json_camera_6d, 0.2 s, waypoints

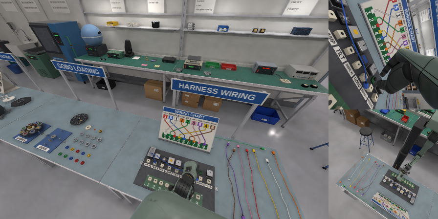R 199 425 769, 51 61 60, 9 -74 67, 5, tips 20 39 148, 21 73 150, 8 53 89, -13 48 80. Base. Head -68 42. Camera 1740, 0 -74 -67
{"arm": {"position": [0.199, 0.425, 0.769], "rotation": [-0.855, 0.285, 0.433, 0.093, -0.737, 0.669], "gripper": 0.005, "thumb": [0.020, 0.039, 0.148], "index": [0.021, 0.073, 0.150], "middle": [0.008, 0.053, 0.089], "ring": [-0.013, 0.048, 0.080]}, "base": [0.000, 0.000, 0.000], "head": [-1.195, 0.734]}

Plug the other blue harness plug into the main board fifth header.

{"arm": {"position": [0.210, 0.456, 0.794], "rotation": [-0.822, 0.394, 0.411, 0.009, -0.713, 0.701], "gripper": 0.005, "thumb": [0.020, 0.038, 0.148], "index": [0.022, 0.072, 0.150], "middle": [0.008, 0.053, 0.089], "ring": [-0.013, 0.048, 0.079]}, "base": [0.000, 0.000, 0.001], "head": [-1.193, 0.734]}
